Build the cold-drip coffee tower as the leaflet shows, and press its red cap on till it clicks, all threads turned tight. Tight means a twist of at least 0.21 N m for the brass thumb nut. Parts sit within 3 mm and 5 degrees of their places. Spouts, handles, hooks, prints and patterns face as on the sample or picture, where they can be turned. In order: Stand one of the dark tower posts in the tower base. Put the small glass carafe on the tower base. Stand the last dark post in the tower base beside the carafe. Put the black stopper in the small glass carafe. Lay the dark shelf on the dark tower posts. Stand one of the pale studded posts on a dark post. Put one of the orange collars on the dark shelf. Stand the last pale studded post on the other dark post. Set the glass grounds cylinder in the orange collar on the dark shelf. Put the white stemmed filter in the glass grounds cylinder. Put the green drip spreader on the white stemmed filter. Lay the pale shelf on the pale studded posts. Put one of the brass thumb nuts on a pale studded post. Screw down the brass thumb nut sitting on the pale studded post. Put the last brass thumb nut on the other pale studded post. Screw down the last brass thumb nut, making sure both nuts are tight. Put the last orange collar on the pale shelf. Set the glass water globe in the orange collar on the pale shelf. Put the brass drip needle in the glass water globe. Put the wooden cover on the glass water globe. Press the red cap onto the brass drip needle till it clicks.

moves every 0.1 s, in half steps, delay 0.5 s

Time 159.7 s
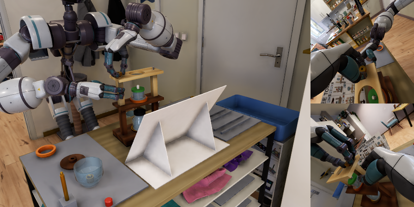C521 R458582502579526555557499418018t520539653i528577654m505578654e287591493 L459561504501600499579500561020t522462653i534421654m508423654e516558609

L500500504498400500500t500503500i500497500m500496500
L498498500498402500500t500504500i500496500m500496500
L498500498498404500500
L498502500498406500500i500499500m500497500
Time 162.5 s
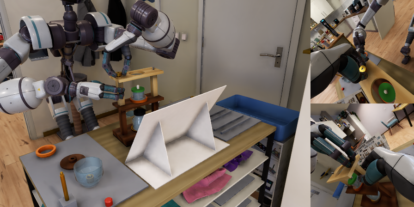C521 R458582502579525555557500418018t521539653i528577654m505578654e287591493 L459561503500600499596500526023t524464653i534420654m507423654e514555603

L498502500498406500500t499502501i500497501m501499501
L498500500498404498500t499497501i500503501m501503501
L498500500500402498500t499495500i500507500m500504500
L496500498500400498500t500495500i500506500m500506500
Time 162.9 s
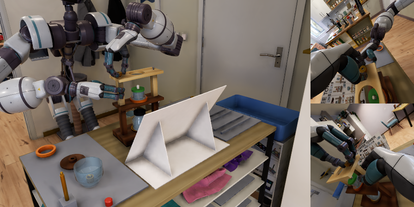C521 R458582502579526555557499418018t520539653i528577654m505578654e287590493 L459561504500600500560499580028t523466652i534417654m508419654e520553616

L496500498500400498500t500495500i500506500
L498500498500450496500t501496499i500501499m500501499e486470462
L500500498500528496500t502485496i499506498m500505497
L504500502500582498500t503476492i499510496m499510495e528506562
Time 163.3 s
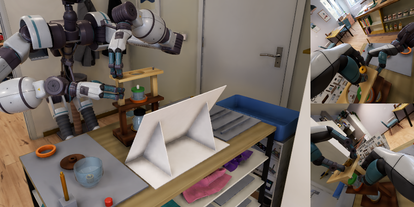C521 R458582502579526555557499418018t520539653i528577654m505578654e287590493 L459561504500600500487500599032t522468653i533414655m509417655e520550615

L506500504500598500500t502470489i498513496m499513494
L504500500500600502500t500469488i498514495m499514494
L500500496500598502500t498468488i498516495m500514494
L500498496500598502500t496468488i498517495
